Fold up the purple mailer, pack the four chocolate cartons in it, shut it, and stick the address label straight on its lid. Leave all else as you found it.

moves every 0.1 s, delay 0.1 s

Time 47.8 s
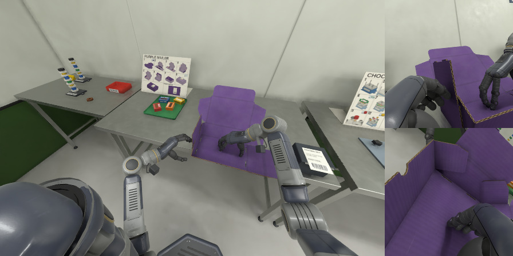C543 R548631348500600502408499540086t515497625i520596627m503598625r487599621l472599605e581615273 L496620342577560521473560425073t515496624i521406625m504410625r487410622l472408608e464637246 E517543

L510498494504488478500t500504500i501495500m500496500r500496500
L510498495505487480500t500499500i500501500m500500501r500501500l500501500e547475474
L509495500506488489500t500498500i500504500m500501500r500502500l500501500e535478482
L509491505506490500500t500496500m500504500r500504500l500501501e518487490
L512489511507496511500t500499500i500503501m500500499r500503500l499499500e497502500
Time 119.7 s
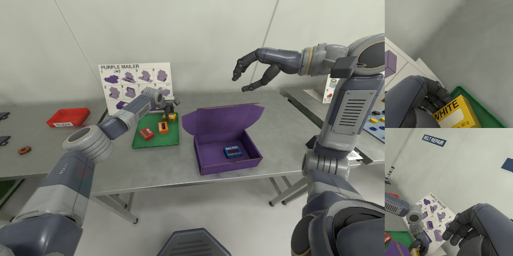C545 R537545343447581525437443552026t515526624i521568625m504568625r487569622l472571609e599590298 L466628404500600500481500402053t516487624i521419625m504418625r488417622l472417609e427576307 E494545

Lt500496500i500505500m500505500r500505500l500504500
Lt500501500i499500500m499500500r500506500l500505500
Lt501496500i500501500m500500499r500506500
Lt501491499i500503500m500501500r500504500
Lt500488498i500506499m500502499
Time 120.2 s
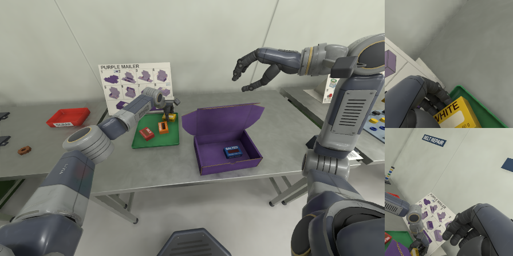C545 R537545343447581525437443552026t515526624i521568625m504568625r487569622l472571609e599590298 L466628404500600500481500402049t515486625i521422625m504422625r488424622l473424609e427576307 E494545

Lm500502500
Lt499488498i500507499m500504499r500503499l500502500
hold
Lm500503500
hold
hold
L499498498
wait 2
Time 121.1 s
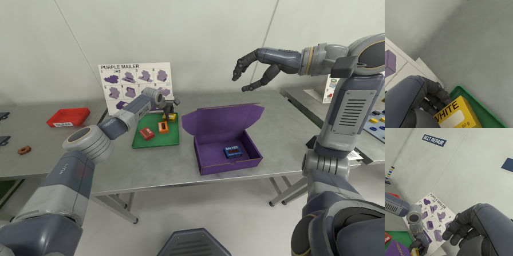C545 R537545343447581525437443552026t515526624i521568625m504568625r487569622l472571609e599590297 L466628404500600500481500402046t516484624i521423625m504423625r487424622l473427609e426576307 E494545

hold
L499483499
L499469496500499500500
L500469480499497499500
L501477461499495499500e465492488
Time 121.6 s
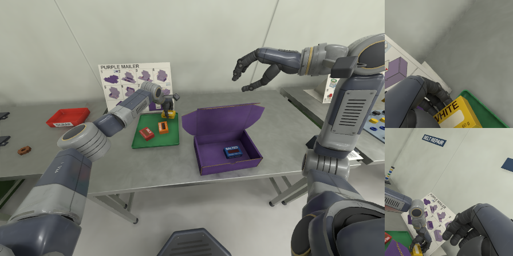C545 R537545343447581525437443552026t515526624i521568625m504568625r487569622l472571609e599590297 L466620403500600500482500402046t516484624i521423625m504423625r487424622l473427609e425573307 E494545

L501481448498495499500e460494483
L502483440498496498500e462496481
L504483436498496498500e466496480
L507484434498496499500e473496482
L512485433498496499500e479494485
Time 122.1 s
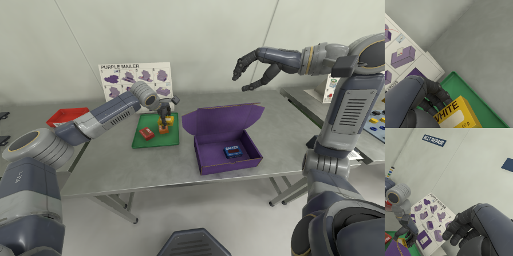C545 R537545343447581525437443552026t515526624i521568625m504568625r487569622l472571609e599590298 L468609373503600498490499400046t516484624i521423625m504423625r487424622l473427609e405570298 E494545

L516485434498496498500e487495490
L523486437498496499500e498494499
L532488441499495500500e513489511
L546491451500494500500e533488525
L557494464501494501500e552487534
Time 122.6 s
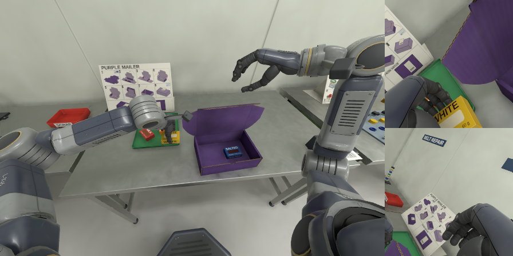C545 R537545343447581525437443552026t515526624i521568625m504568625r487569622l472571609e599591298 L481603339505600498499498400046t516484624i521423625m504423625r487424622l473427609e401566295 E494545

L565499480501494501500e569489535
L568504493500494502500e575493529
L565514502500494502500e574500519
L558522508500495502500e566505510
L544530508500496501500e549511503
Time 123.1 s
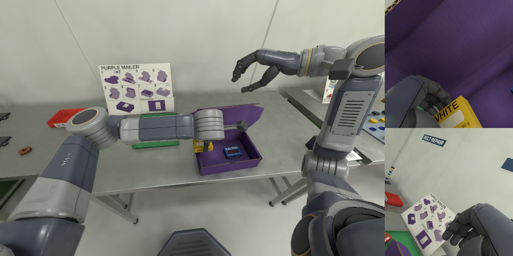C545 R537545343447581525437443552026t515526624i521568625m504568625r487569622l472571609e599591297 L515606333501600500511499401046t516484624i521423625m504423625r487424622l473427609e436562311 E494545

L529536507501496501500
L515537504
L506533501500499499500
L501525500
L499518499t499491499i500505499r500502500e501507499
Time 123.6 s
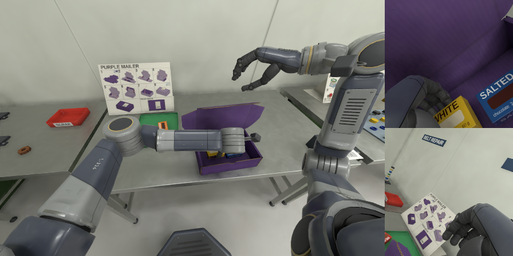C545 R537544343447581525437443552026t515526624i521568625m504568625r487569622l472571609e599590298 L527624336500600499516499401046t516484624i521423625m504423625r487424622l473427609e453570311 E494545

L499509499501500500500t500497500i500502500m500501500r500501500
Lt500501500i500499500m500499500r500499500l500499500
Lt500502500i500498500m500498500r500498500l500497500
Lt500503500i500496500m500496500r500496500l500496500
Lt500504500i500495500m500495500r500495500l500495500
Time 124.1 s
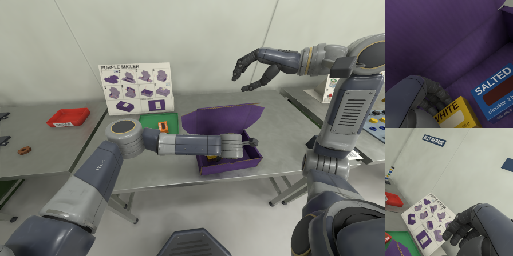C545 R537545343447581525437443552026t515526624i521568625m504568625r487569622l472571609e599590298 L527628336500600500516500401050t516486624i521422625m504422625r487423622l473425609e453572311 E494545

Lt500505500i500494500m500493500r500492500l500490500
hold
Li500497500
Ll500497500
hold
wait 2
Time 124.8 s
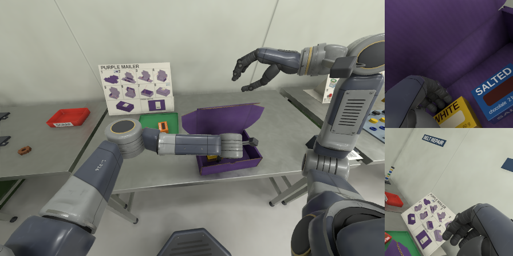C545 R537545343447581525437443552026t515526624i521568625m504568625r487569622l472571609e599590298 L527628336500600500516500401062t515492624i521415625m504415625r487414622l473412609e453572311 E494545

hold
L498482498r500499500l500499500
L495465497t500503500i500497500m500497500r500496500l500498500
L483461491501499499500l500497499e485483502
L468465485502499498500t500504500i500497500m500497500e469482502
L452469483502498498500t500504500i500496500m500496500r500497500l500496499
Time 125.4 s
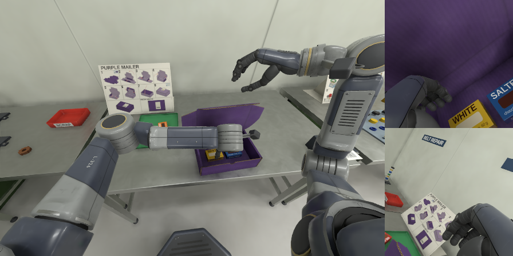C545 R537545343447581525437443552026t515526624i521568625m504568625r487569622l472571609e598591298 L522615334501600502517501401067t515494624i521412625m504412625r487411622l473411609e449567311 E494545

L441474484502498498500r500497500l499495498
L435479492502498498500t500505500i500495500m500495500r500495500l499494498e435495488
L433484502502498498500e432496479
L436489518501498499500t500505500i500495500m500495500r500495500l500496498e436499474
L442494533500498500500e447501472
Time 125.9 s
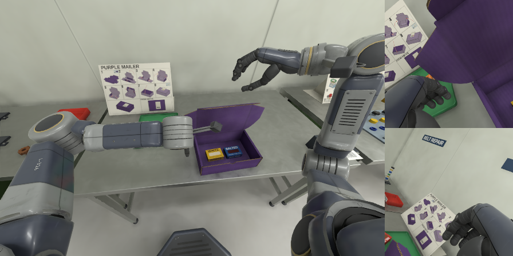C545 R537545343447581525437443552026t515526624i521568625m504568625r487569622l472571609e599590298 L490603332505600506521505402079t515500624i521406625m503406625r487406622l472405607e418562306 E494545

L452497546499497502500t500505500i500495500m501495500r500495500l500496498e465501479
L461499555498497502500e484500489
L469500561497498502500t500505500i500495500m500495500r500495500l499494497e498500499
L473500562497498503500i500497500l499495498e508499507
L477499558498498503500e514497510
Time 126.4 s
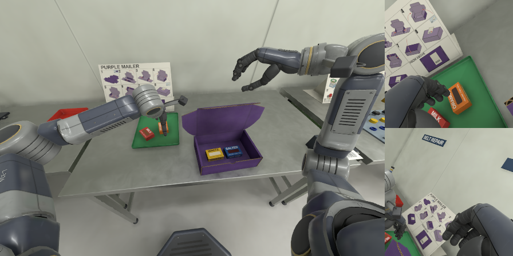C545 R537545343447581525437443552026t515526624i521568625m504568625r487569622l472571609e599590298 L467602360502600502525501403093t515507624i521399625m504400625r487399622l473403606e402562297 E494545

Re499500500 L480498550e515497510
L488499529500499501500e510500506
L496499509e505500503
L501498500501500500500
hold
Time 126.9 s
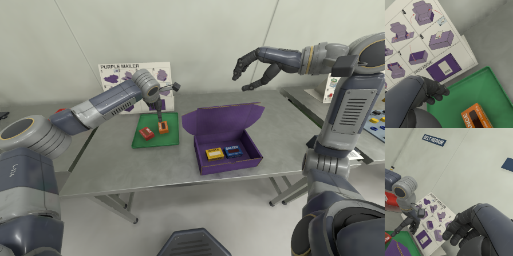C545 R537544343447581525437443552026t515526624i521568625m504568625r487569622l472571609e599590298 L459601378500600499527500404095t515508624i521398625m504398625r487398622l472399604e407561300 E494545

hold
hold
L501501500
hold
hold
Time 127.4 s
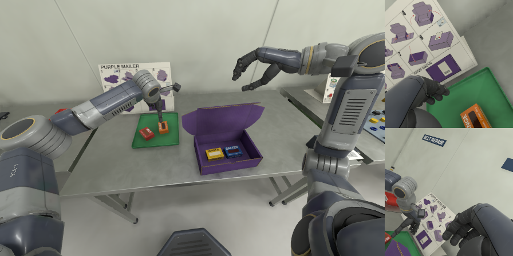C545 R537544343447581525437443552026t515526624i521568625m504568625r487569622l472571609e599590298 L460601378500600500526500404095t515508624i521398625m504398625r487398622l472399604e407561300 E494545

L500500499
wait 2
L500524503i500501500r501500500
L500548508500499500500t500499500r501501500l500501500e506524503
L500551507t500495501i500503501m500502500e506525502
L500540503t500497500i500503500m500503500r500502500e504521500
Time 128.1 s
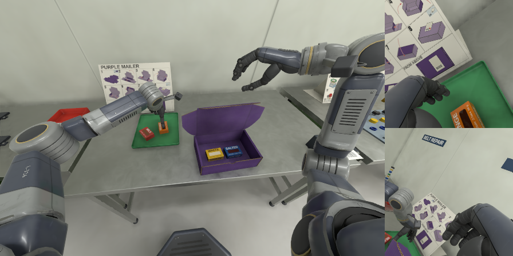C545 R537545343447581525437443552026t515526624i521568625m504568625r487569622l472571609e599590298 L460615380500600499527500404094t515507624i521399625m504398625r488398622l472400604e409567301 E494545

L500530500t500497501m500501500r500503500l500501501e502515499
L500522499t500499499m500503500r500502500l500512505e501509499
L500512499t500497499i500503499m500505500r500504500l500515505e502507500
Lt500498499i500504500r500504500l500501501
Lt499496500i500505500m500505500l501501501
